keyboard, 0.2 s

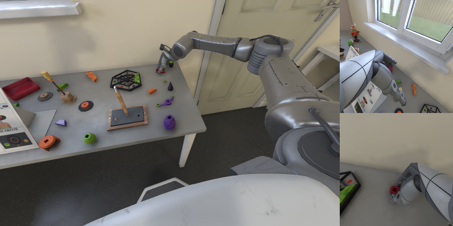R -67 444 672, -49 87 -9, -11 3 99, 14, tips 15 29 134, 17 72 136, 7 47 80, -10 44 71. L -500 79 338, 27 71 65, 94 -5 -33, 104, tips 9 10 133, 25 -112 135, 6 -113 135, -11 -113 131. Base. Camera 461, 0 80 60, 100 0 0

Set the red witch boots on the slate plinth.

R> x14 thumb 1 14 -4 index 2 -13 -6 middle 0 0 -3 ring 0 0 -3
